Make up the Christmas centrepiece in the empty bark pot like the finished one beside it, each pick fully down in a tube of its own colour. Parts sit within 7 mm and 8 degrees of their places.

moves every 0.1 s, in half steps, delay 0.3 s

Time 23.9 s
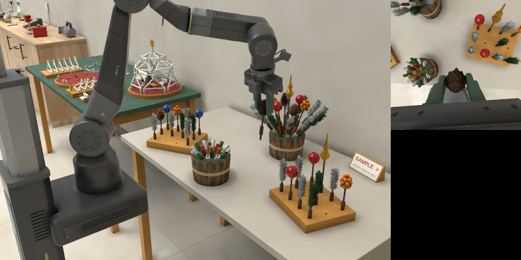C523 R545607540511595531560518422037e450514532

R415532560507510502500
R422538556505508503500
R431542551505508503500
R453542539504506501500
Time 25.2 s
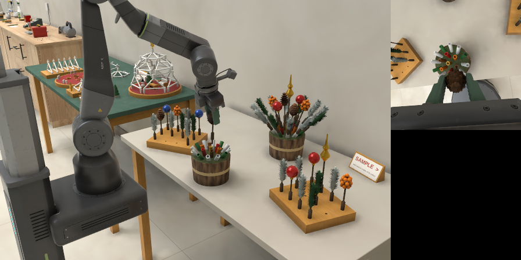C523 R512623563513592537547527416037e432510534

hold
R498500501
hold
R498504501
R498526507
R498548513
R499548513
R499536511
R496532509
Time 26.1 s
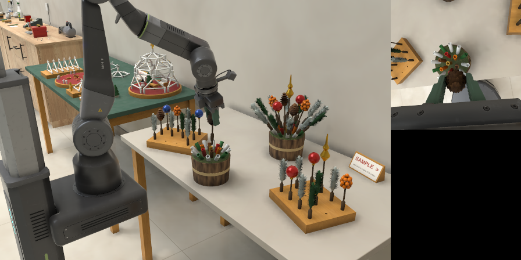C523 R512625564513592537547527416037e434511535

R496534509
R498524509
R499510504
R499506502500500500500
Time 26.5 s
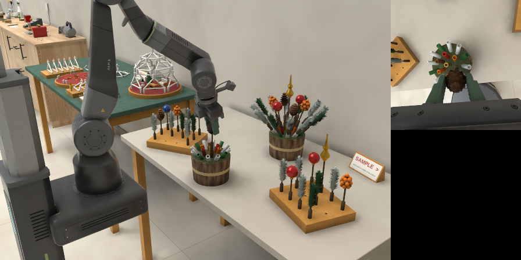C523 R512635567513592537547527416037e442512539

hold
R498504501500500500515
hold
hold
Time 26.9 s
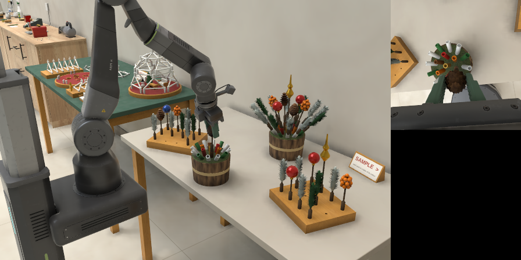C523 R512637567514592537547527416037e443513539

hold
hold
hold
hold
hold
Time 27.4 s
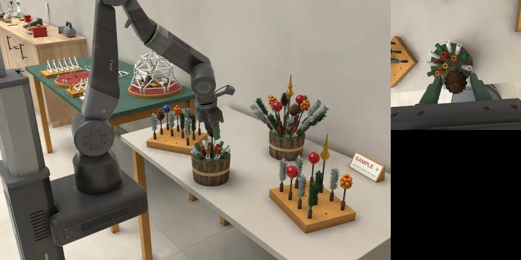C523 R512637567513592537547527416052e443513539

R500474494
R504448484
R519434474498504499500
R541432468495510497488
R565444467493514498500
R582460468493516498500
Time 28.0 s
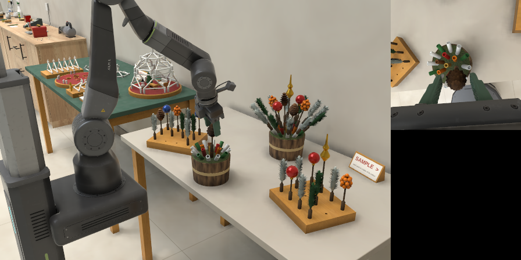C523 R513630565514592536546526416052e437511536

R593472469493516496500
R595478469491518496500
R593484469491520496500
R595488469490520495500
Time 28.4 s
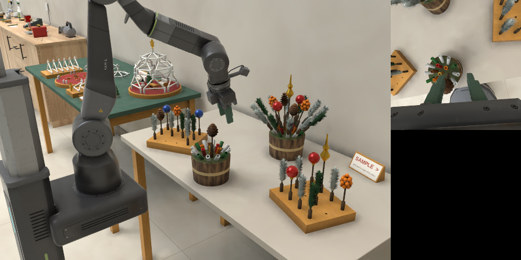C523 R526619559518593531539522411040e439512536

R596490470490520495500
R596494472490520495500
R596496470490520493500
R594498471490520495500
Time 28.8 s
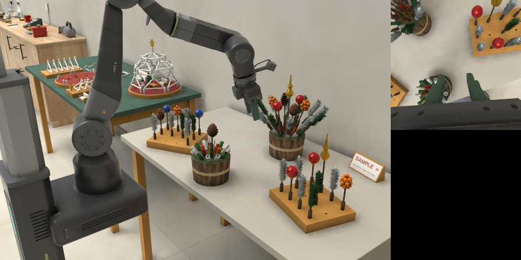C523 R547616552524595521526515405040e452515537

R594504473492520494500
R594510473492518494500
R586518475493514496500
R575526478494512495500
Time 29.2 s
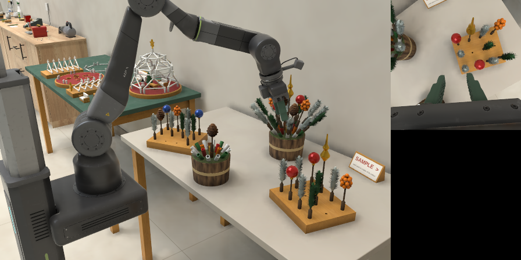C523 R572615544530595509509506401040e471524540

R548530486494510495500
R523528493
R506516498499502498500
hold
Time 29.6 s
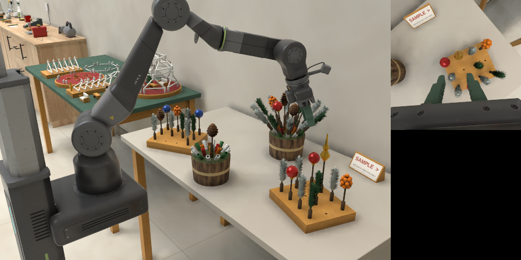C523 R589619540533594501499502400040e483532541

hold
hold
hold
hold
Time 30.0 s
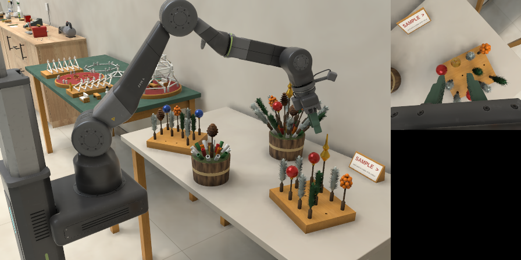C523 R593624538534594499496500400040e486534541

R496496501
R494496502
hold
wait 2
R519518501
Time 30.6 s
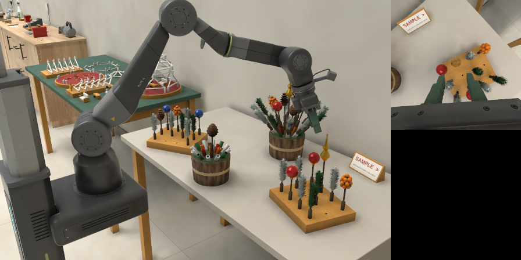C523 R592623539534594499497500400040e486534541

R537538500
R545558497498500501500
R539566497
R523560500
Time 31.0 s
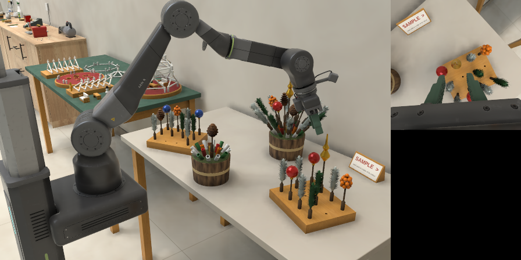C523 R595626539534594499497500400040e488536541

R506544500499500498478
R498526501
R496514501
R498504501
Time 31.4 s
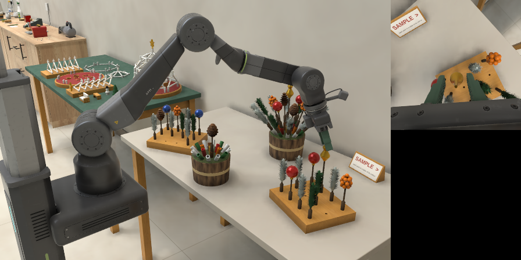C523 R603640538534594498497499400040e498546542

hold
hold
hold
hold
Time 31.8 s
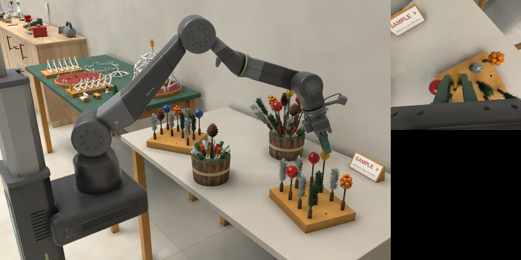C523 R603643538534594498497499400020e499547543

hold
R496472501
R496440501
R494410502502496499500
R488398503500492500500
R483392507500492500500
R475394514500490500500
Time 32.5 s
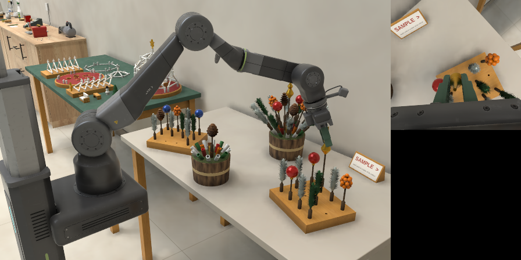C523 R603634538534594498497499400020e497545542

R461400517500488500500
R450404523500488500500
R438416530500488500500
R427430536501488502500
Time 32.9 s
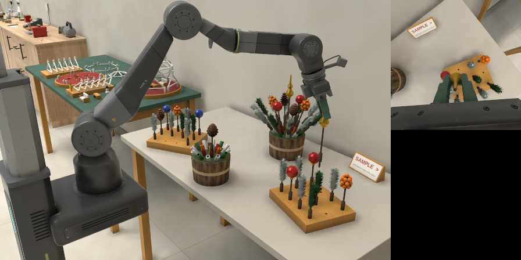C523 R599611540534594501504500400020e489537541

R416444541501488502500
R409456545500486500500
R405470546500486500500
R403480547500486500500
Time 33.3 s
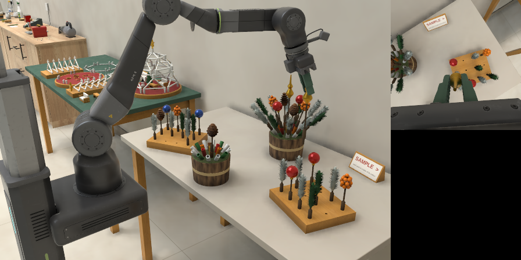C523 R584594547534594505514500401020e475526542

R401490547500486500500
R401498547500486500500
R401506547501486502500
R401510547501486502500
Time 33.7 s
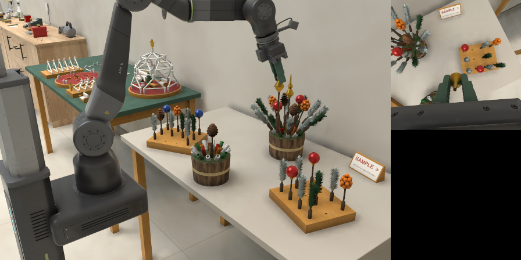C523 R563588558534594508524500403020e456517541

R401516547501486502500
R403520547500486500500
R404526544500488500500
R408532543501490502500
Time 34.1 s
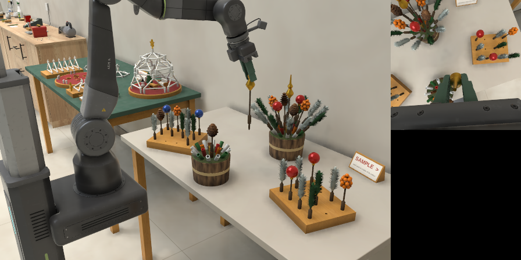C523 R542590568532594512535500406020e438512539

R414540541501490502500
R425546536501490502500
R449544525
R473538514502496499500
